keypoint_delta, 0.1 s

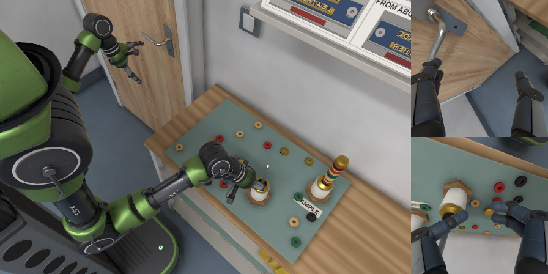R 100 856 392, 9 96 27, -93 -2 38, 35, tips 0 -26 129, 12 25 131, -12 26 131. L -283 778 883, 37 76 54, -3 59 -81, 126, tips 0 75 145, 12 -74 147, -12 -74 147. Base. Camera 1775, -2 83 56, 100 2 0

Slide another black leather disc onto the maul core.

R447512550497506454494510468t500500500i500500500m500500500 L500500500 B500500500
